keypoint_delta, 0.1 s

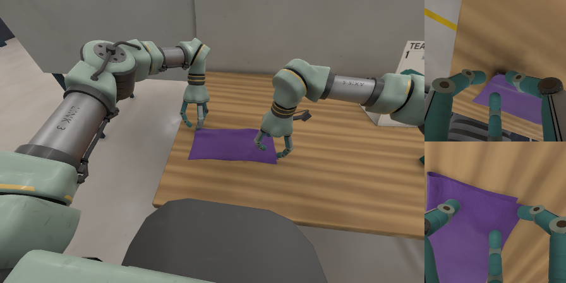R 187 438 359, 0 100 0, -28 0 -96, 62, tips 0 -61 147, 37 21 147, -12 7 144. L -63 445 474, -5 93 -36, 62 31 72, 31, tips 0 24 147, 20 -12 146, -20 -12 146. Base. Head 9 49. Camera 1277, 0 75 66, 100 0 0

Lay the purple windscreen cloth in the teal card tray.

R500479489502501505500501495t500515499i496498500m479513503 L498469483510506536498513521t500504500i503497500m496497500 B500500500 E501500
